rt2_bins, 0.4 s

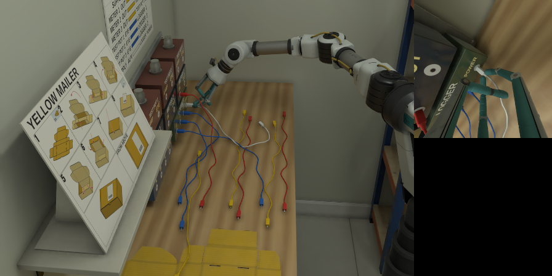R 510 -842 59, 57 -24 -79, -73 30 -62, 38, tips 0 53 154, 10 6 200, -9 6 200. Base. Camera 891 945 1038, -20 -82 -53, -97 25 -3

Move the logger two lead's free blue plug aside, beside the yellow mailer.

0 78 150 141 128 128 128 200 128 128 128 128 128 128 128 128 128 128 128 128
